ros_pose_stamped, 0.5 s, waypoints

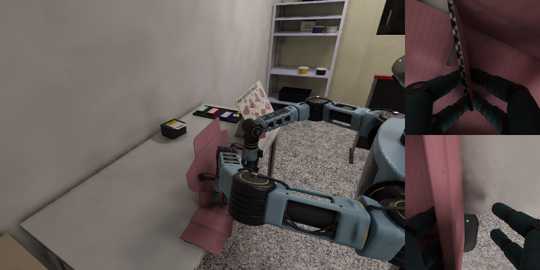R 511 -126 851, 0 0 -100, 10 -99 0, 49, tips 19 -35 131, 19 30 130, -19 31 130, -19 -33 131. L 540 93 839, 11 5 -99, 47 -88 1, 0, tips 19 2 128, 19 -10 128, -19 -5 129, -19 5 129. Base. Camera 201 662 1501, 51 -72 -48, -83 -56 -5
right_pose: {position: {x: 0.5107, y: -0.1264, z: 0.8514}, orientation: {x: -0.999, y: -0.052, z: -0.001, w: 0.001}}
right_gripper: {position: 0.0492}
right_thumb: {thumb_x: 0.0188, thumb_y: -0.0349, thumb_z: 0.1307}
right_index: {index_x: 0.0186, index_y: 0.0305, index_z: 0.1302}
right_middle: {middle_x: -0.0186, middle_y: 0.0306, middle_z: 0.1304}
right_ring: {ring_x: -0.0186, ring_y: -0.0335, ring_z: 0.1309}
left_pose: {position: {x: 0.5396, y: 0.0934, z: 0.8386}, orientation: {x: -0.968, y: -0.244, z: -0.061, w: 0.008}}
left_gripper: {position: 0.0000}
left_thumb: {thumb_x: 0.0188, thumb_y: 0.0025, thumb_z: 0.1280}
left_index: {index_x: 0.0186, index_y: -0.0104, index_z: 0.1285}
left_middle: {middle_x: -0.0186, middle_y: -0.0049, middle_z: 0.1291}
left_ring: {ring_x: -0.0186, ring_y: 0.0046, ring_z: 0.1293}
base: {forward: 0.0000, left: 0.0000, turn_left: 0.000}

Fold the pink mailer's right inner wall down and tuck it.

right_pose: {position: {x: 0.5132, y: -0.1251, z: 0.8504}, orientation: {x: -0.999, y: -0.051, z: 0.000, w: 0.000}}
right_gripper: {position: 0.0498}
right_thumb: {thumb_x: 0.0188, thumb_y: -0.0331, thumb_z: 0.1310}
right_index: {index_x: 0.0186, index_y: 0.0329, index_z: 0.1308}
right_middle: {middle_x: -0.0186, middle_y: 0.0329, middle_z: 0.1310}
right_ring: {ring_x: -0.0186, ring_y: -0.0351, ring_z: 0.1316}
left_pose: {position: {x: 0.5414, y: 0.0963, z: 0.8223}, orientation: {x: -0.968, y: -0.242, z: -0.059, w: 0.012}}
left_thumb: {thumb_x: 0.0185, thumb_y: -0.0123, thumb_z: 0.1194}
left_index: {index_x: 0.0186, index_y: 0.0146, index_z: 0.1142}
left_middle: {middle_x: -0.0186, middle_y: 0.0235, middle_z: 0.1097}
left_ring: {ring_x: -0.0186, ring_y: -0.0241, ring_z: 0.1097}
base: {forward: -0.0001, left: 0.0000, turn_left: 0.000}
